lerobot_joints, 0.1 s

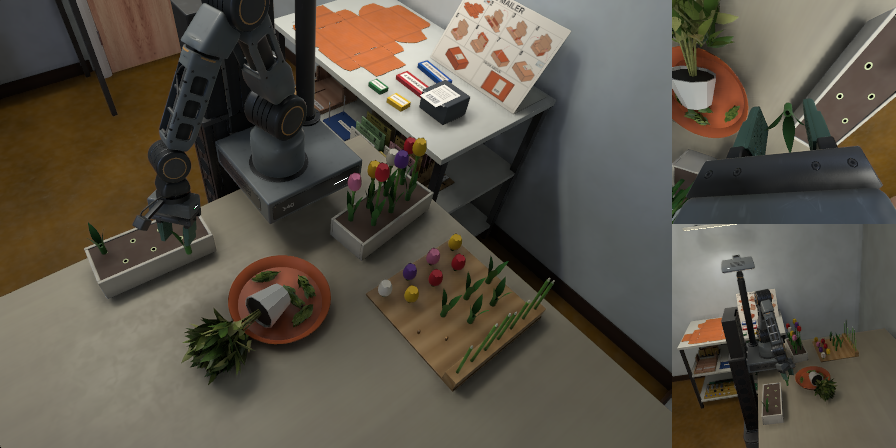R joints 76 9 137 21 22 -46, 166 -331 192, 18 -19 -96, -76 -66 -1, 45. Torso joints 516. Base. Camera 894 -476 1058, -49 41 -77, 59 81 5
{"j1.pos": 76.3, "j2.pos": 9.4, "j3.pos": 136.9, "j4.pos": 20.8, "j5.pos": 21.8, "j6.pos": -45.7, "grip.pos": 48, "t1.pos": 516.0, "forward.pos": 0.0, "left.pos": 0.0, "turn_left.pos": 0.0}

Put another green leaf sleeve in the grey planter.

{"j1.pos": 83.9, "j2.pos": 15.2, "j3.pos": 128.5, "j4.pos": 21.7, "j5.pos": 26.0, "j6.pos": -54.3, "grip.pos": 46, "t1.pos": 516.0, "forward.pos": 0.0, "left.pos": 0.0, "turn_left.pos": 0.0}
